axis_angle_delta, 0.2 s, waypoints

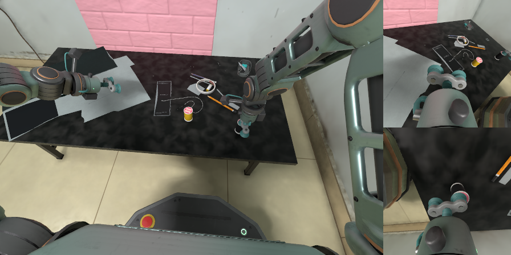R 494 -149 60, -6 0 -100, 100 7 -6, 0. L 561 311 171, 61 -56 -56, -67 -74 2, 40. Camera 120 6 611, 55 5 -84, 9 -100 0

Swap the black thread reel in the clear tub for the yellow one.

right position: 0.0 0.0 -0.1; rotation: -0.06 1.00 0.01 1.5
left position: 0.0 0.0 0.0
